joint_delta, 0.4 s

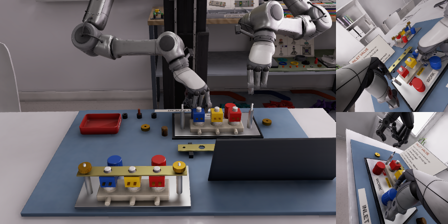R joints 29 26 -67 109 14 -63 40, 502 22 46, 1 1 -100, 75 67 1, 16, tips 16 28 120, 18 72 122, 7 48 68, -11 47 60. L joints 16 43 -43 127 17 -75 45, 522 190 128, 0 0 -100, -96 29 0, 18, tips 16 -27 122, 17 -75 124, 7 -47 80, -11 -43 71. Torso joints 782. Base. Camera 1364 -43 518, -88 -3 -48, -2 100 -2

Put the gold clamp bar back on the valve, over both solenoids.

R498502500501502497500486t500500500i500499500m500500500r500500500 L509493504489501493507510t499507500i499493500m500500500r500500500 T499 B500500500
